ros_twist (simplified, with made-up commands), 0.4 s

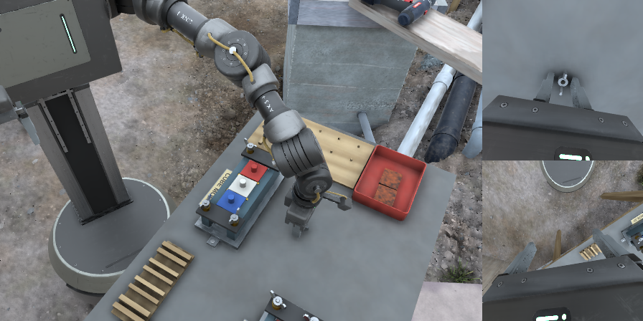R 361 -136 1138, 0 0 -100, 0 100 0, 110. L 675 380 853, 1 0 -100, 48 -88 0, 33. Base. Camera 1036 -23 1716, -54 35 -76, 53 85 1

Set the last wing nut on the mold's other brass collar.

right_twist: {linear: {x: 0.000, y: 0.000, z: 0.000}, angular: {x: 0.00, y: 0.00, z: 0.00}}
right_gripper: {position: 0.110}
left_twist: {linear: {x: 0.000, y: 0.000, z: 0.000}, angular: {x: 0.00, y: 0.00, z: 0.00}}
left_gripper: {position: 0.000}
cmd_vel: {linear: {x: 0.000, y: 0.000}, angular: {z: 0.000}}
